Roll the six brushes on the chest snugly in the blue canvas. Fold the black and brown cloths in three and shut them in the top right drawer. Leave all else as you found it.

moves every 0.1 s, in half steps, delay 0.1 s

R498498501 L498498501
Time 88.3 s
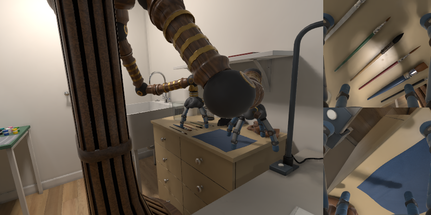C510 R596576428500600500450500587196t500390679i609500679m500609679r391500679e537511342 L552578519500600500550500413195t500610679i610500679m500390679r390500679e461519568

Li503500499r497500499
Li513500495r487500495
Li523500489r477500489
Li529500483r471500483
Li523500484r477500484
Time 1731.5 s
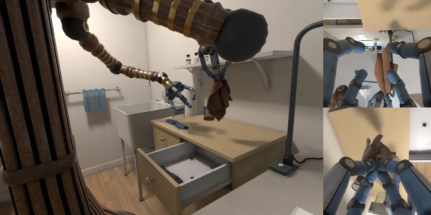C510 R568501448523597513413514547011t500485679i512500679m499515679r489501679e545478346 L536539488550553432539556573068t500543679i544500679m500456679r457500679e410474581

R496496499507526504500e512468489 L493498488495490496500t500494498i491500497m500509497r509500497
R498496499507528504500e512468489 L493498488495490496500t500499500i499500500m500501500r501500500
R498496499507530504500e511470491 L493500488495490496500t500496499i495500499m500505499r505500499
R498496499507530504500e512468489 L493500488495490496500t500502501i503500502m500497502r496500502
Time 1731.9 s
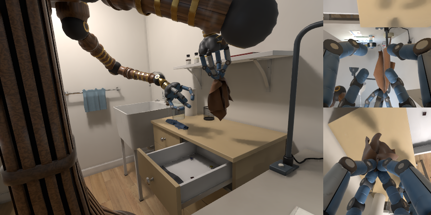C510 R568500448523597512425509565011t500485679i512500679m500515679r489501679e548471343 L535539485556549434535558573060t500540678i539500678m500460677r461500678e408474581

R496496501507528504500r520499488e512466489 L495500488495490496500t500502501i503500501
R496496501507528504500e511466491 L495498488495490496500
R498496499507528504500e510466493 L493498488495490496500
R498496499507528504500e510464493 L493498488495490496500e491516495
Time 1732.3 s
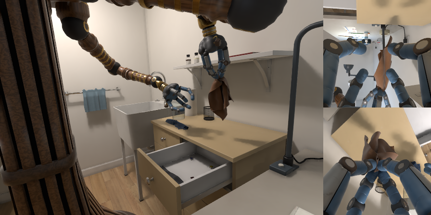C510 R568500448522597512443503582010t500485679i512500679m499514679r491502679e550463340 L535539483563545437531561573063t500541679i542500679m500458679r458500679e406475581

R498496501507528504500t500513493e510464493 L492500485495490496500e479536486
R496496501507528504500e508466494 L492498485495490496500e467552476
R496496499507530504500 L492498485495490496500
R498496499507530504500e501502504 L494500486495490496500
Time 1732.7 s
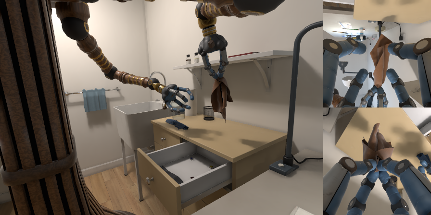C510 R568500449522597512463497593010t500485679i512500679m499515679r491502679e552457339 L534539480569541440527563573064t500541679i542500679m500458679r458500679e399486576

R498496501507528504500e504490501 L493500488495490496500
R498496499508528502500e506474500 L495498488495490496500
R498496499507528504500 L495500488494492498500
R496496499507528504500e501504504 L495500490496492499500
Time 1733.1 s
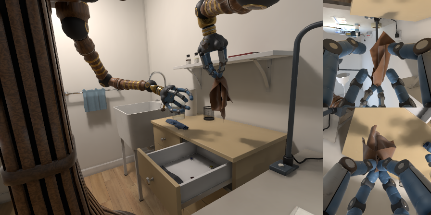C510 R568499449522597513481491598010t500485679i512500679m500515679r491502679e552455338 L533539478573537443524565572064t500541679i542500679m500458679r458500679e390499567

R498498501507528504500 L496500493497492497500
R498498501505526504500 L496498493497494497500
R498496499505524504500 L495498494498496499500
R498496501506520502500e503488503 L497498495498496499500
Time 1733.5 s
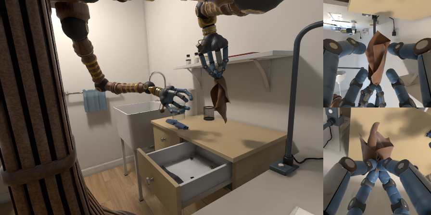C510 R568499449522597513502486599010t500485679i512500679m500515679r491502679e552457339 L533539477576535446521566572064t500541679i542500679m500458679r458500679e386505561

R496498501504518501500e507472498
R496496499504514501500e505476497
R498498499502512501500
R498498499502510501500
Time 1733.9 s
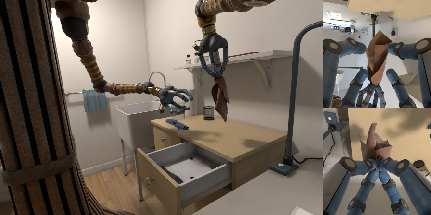C510 R568499449523597512515484598010t500485679i512500679m500515679r491502679e553453338 L533539476577534446520567572064t500541679i542500679m500458679r458500679e385507559

hold
hold
hold
hold
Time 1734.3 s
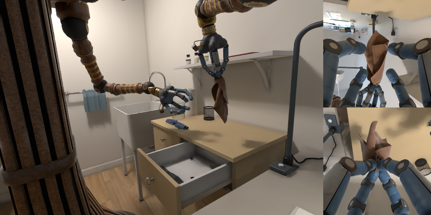C510 R568499449523597513516484597010t500485679i512500679m500515679r491502679e553454338 L533539476577534446520567572064t500541679i542500679m500458679r458500679e385507559

hold
hold
hold
hold
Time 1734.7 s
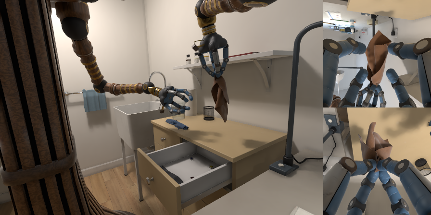C510 R568499449523597513516484597010t500485679i512500679m500515679r491502679e553454338 L533539476577534446520567572064t500541679i542500679m500458679r458500679e385507559

hold
hold
hold
hold
